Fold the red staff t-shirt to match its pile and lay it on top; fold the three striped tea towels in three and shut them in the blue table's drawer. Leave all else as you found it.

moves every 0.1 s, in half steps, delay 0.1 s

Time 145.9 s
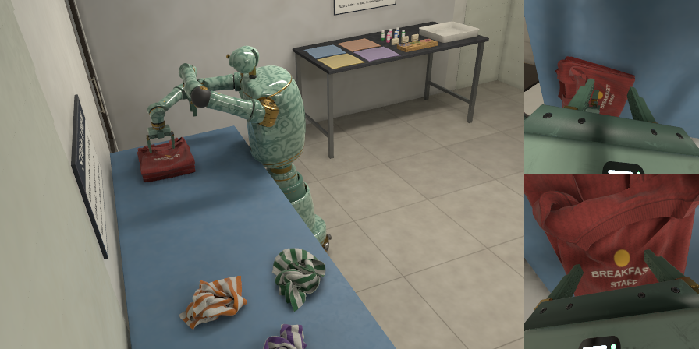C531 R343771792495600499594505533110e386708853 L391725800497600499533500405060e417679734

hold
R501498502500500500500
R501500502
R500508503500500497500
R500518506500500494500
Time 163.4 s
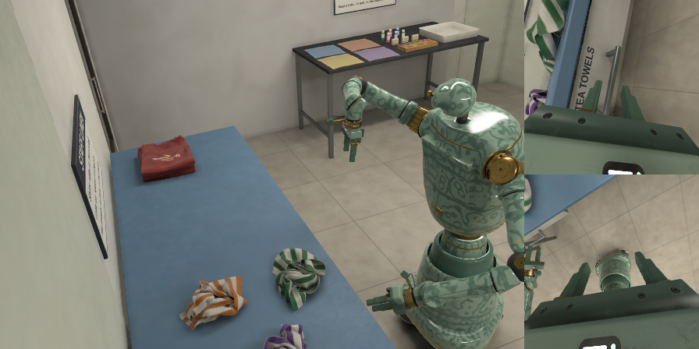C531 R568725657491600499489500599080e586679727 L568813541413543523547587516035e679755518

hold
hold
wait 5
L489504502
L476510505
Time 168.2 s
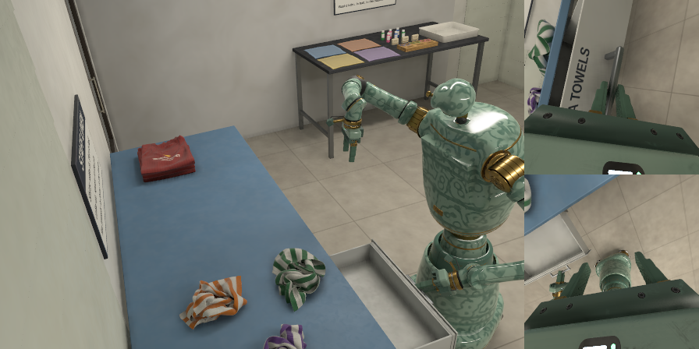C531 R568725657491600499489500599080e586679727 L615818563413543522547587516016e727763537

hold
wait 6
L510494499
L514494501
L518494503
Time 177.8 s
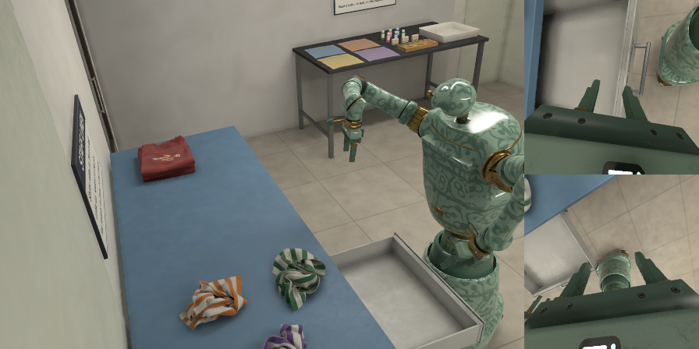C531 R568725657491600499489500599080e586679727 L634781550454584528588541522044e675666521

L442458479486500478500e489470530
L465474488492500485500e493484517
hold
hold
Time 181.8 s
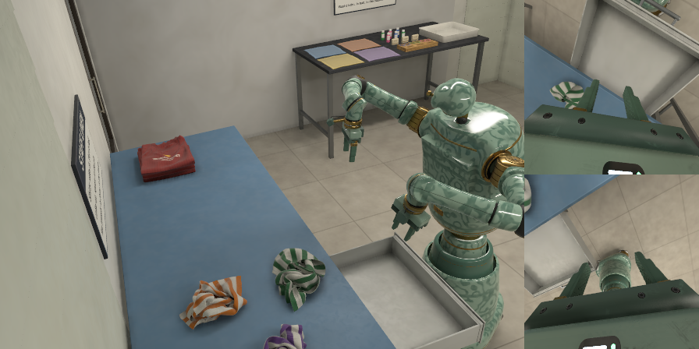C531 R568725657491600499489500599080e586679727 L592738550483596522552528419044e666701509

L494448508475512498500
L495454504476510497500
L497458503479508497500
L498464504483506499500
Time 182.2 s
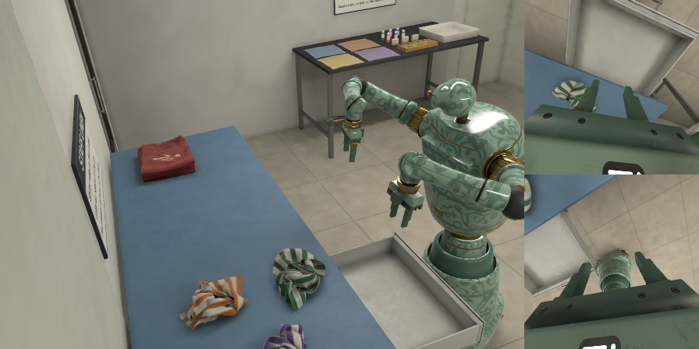C531 R568725657491600499489500599080e586679727 L591728551487599505544510411044e659689514

L500472503487504501500
L501480502492502499500
L501488502494502500500
hold
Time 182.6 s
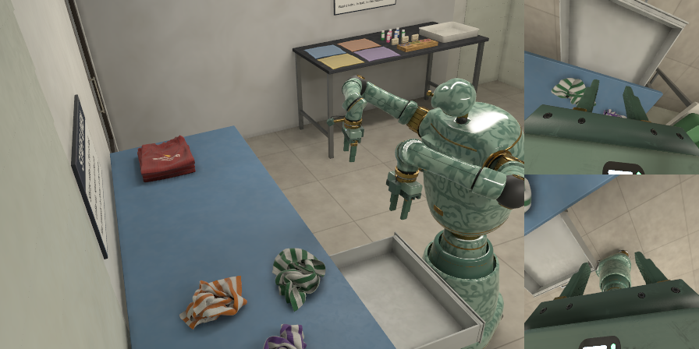C531 R568725657491600499489500599080e586679727 L590722552487599495541501409044e657683518

hold
L502500499
hold
hold
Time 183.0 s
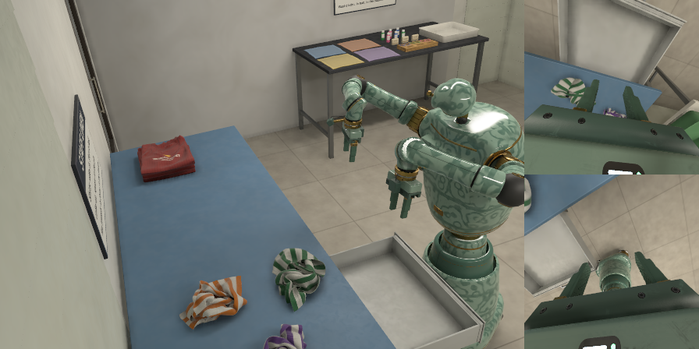C531 R568725657491600499489500599080e586679727 L590721552487599494540500409044e657683518

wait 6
B501499500
B503494500
B506486500
B510478500
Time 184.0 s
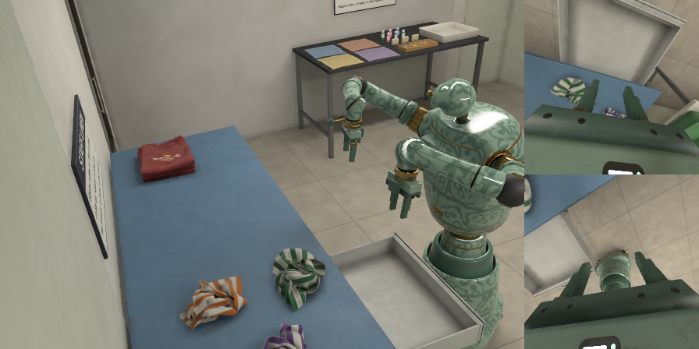C531 R568725657491600499489500599080e585679728 L590721552487599495540500409044e656683519

B513472500
B516466500
B519460500
B521455500
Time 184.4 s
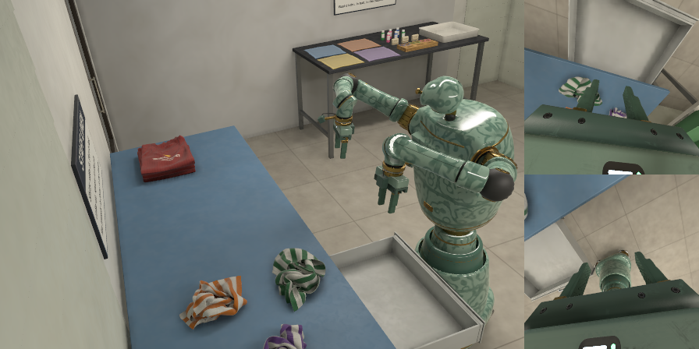C531 R559725666491600499489500599080e577679737 L581721561487599495540500408044e648683527

B523451500
B524449499
B524449499
B524449500
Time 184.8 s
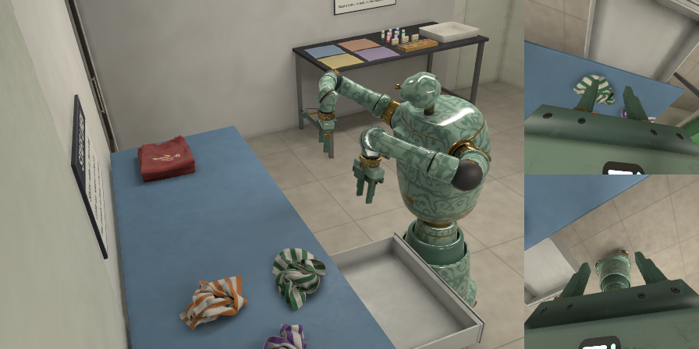C531 R541725685491600499489500599080e557679757 L563721580487599494540500408044e628683548

B523450500
B522453500
B520457499
B518461500
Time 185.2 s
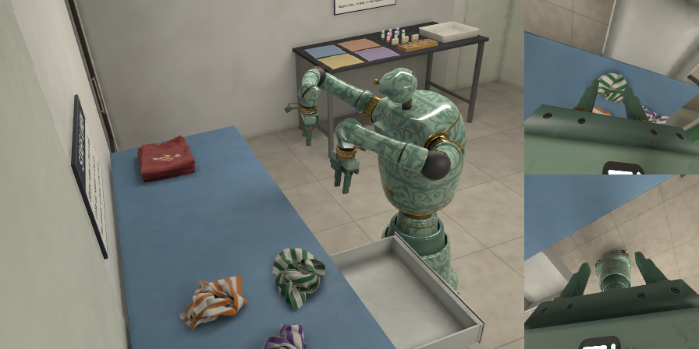C531 R527725699491600499489500599080e545679770 L549721594487599494540500408044e616683560

B515467500
B512474500
B509481499
B506488500
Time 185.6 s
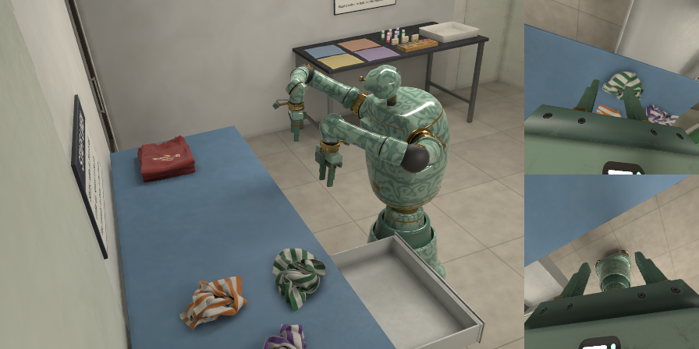C531 R516725711491600499489500599080e534679781 L538721606487599494540500408044e605683572

hold
B501500500
B502501500
B504500500
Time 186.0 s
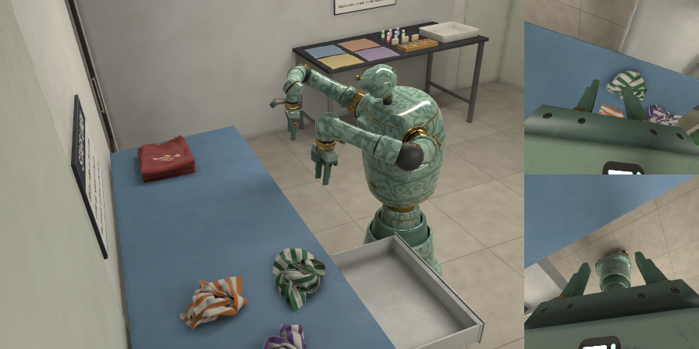C531 R514725713491600499489500599080e532679784 L536721608487599494540500408044e602683574

B506500500
B508500500
B510500500
B512501500
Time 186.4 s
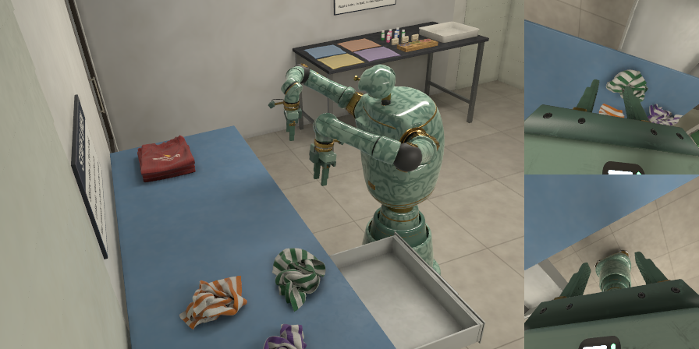C531 R512725712491600499489500599080e530679783 L533721607487599494540500408044e600683573

B513501500
B514500500
B516500500
B517501500
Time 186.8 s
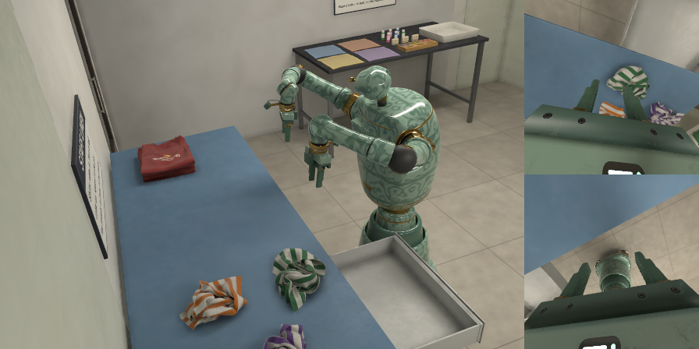C531 R507725710491600499489500599080e525679781 L528721605487599495540500408044e595683571

B518501500
B519500500
B521500500
B522501500
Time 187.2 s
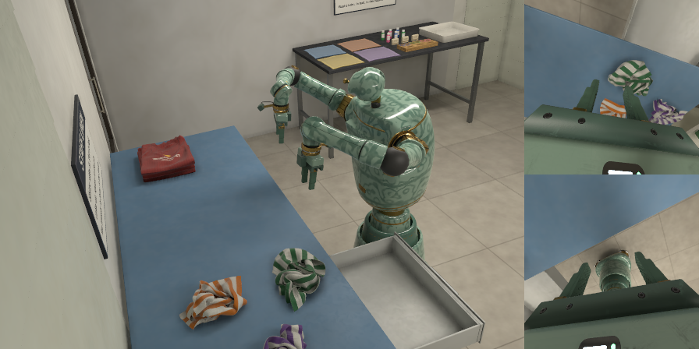C531 R500725707491600499489500599080e518679778 L521721602487599495540500408044e588683568

B523501500
B524501500
B525501500
B525501500
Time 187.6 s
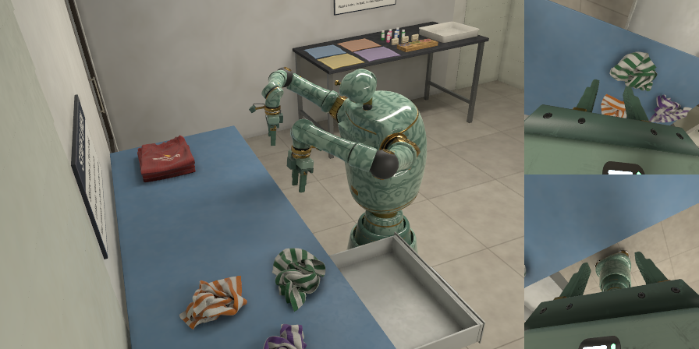C531 R491725704491600499489500599080e509679775 L512721599487599495540500408044e579683565

B525500500
B526500500
B526501500
B527501500
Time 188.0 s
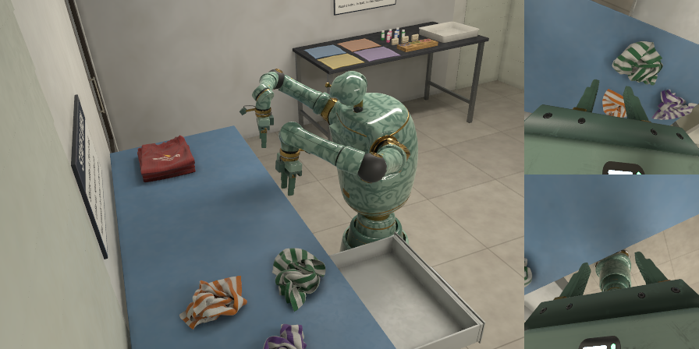C531 R481725700491600499489500599080e498679771 L502721595487599494540500408044e569683561

B527501500
B527501500
B526501500
B526501500
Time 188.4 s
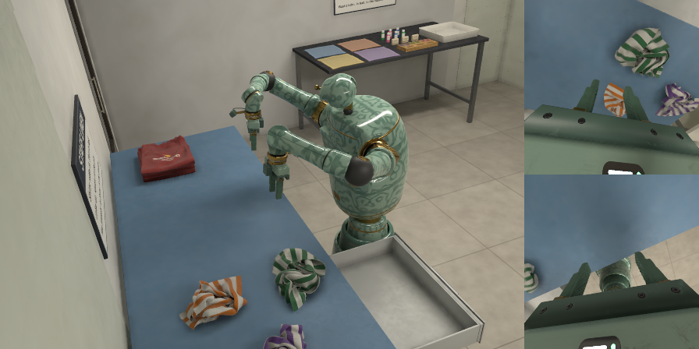C531 R470725696491600499489500599080e488679767 L491721591487599494540500408044e558683557

B526501500
B525500500
B524500500
B524501500
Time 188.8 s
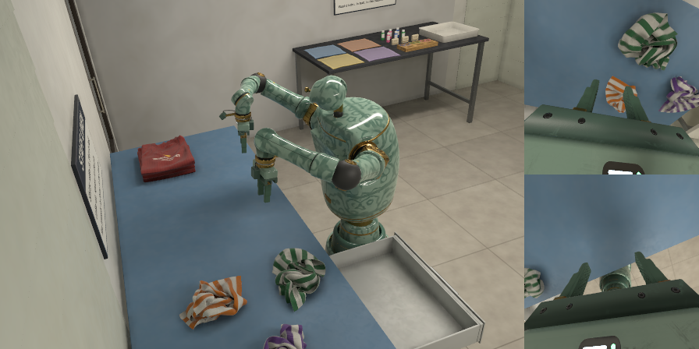C531 R460725692491600499489500599080e478679763 L481721587487599495540500408044e548683553

B523501500
B522501500
B521501500
B520500500
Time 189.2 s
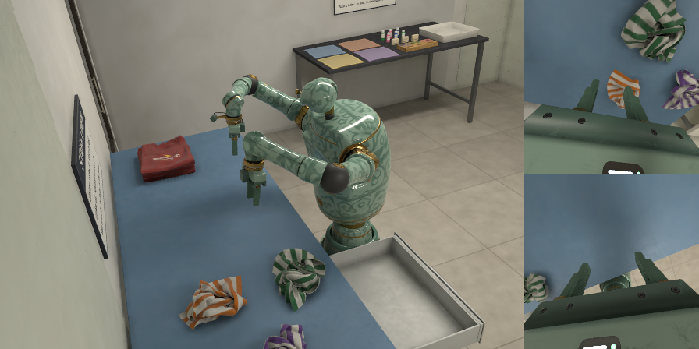C531 R451725689491600499489500599080e469679760 L472721584487599495540500408044e539683550

B519500500
B518500500
B517501500
B515501500
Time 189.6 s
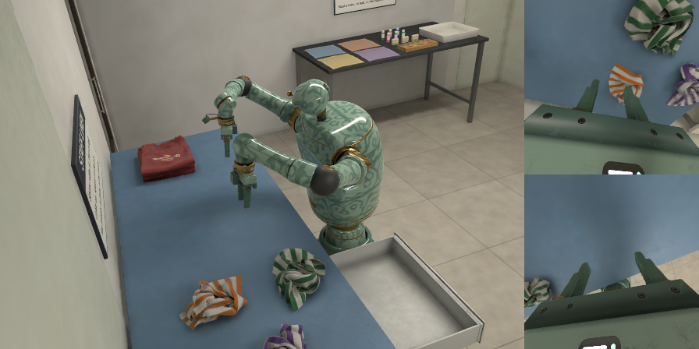C531 R443725686491600499489500599080e461679757 L464721581487599494540500408044e531683547

B513501500
B511500500
B510500500
B509500500
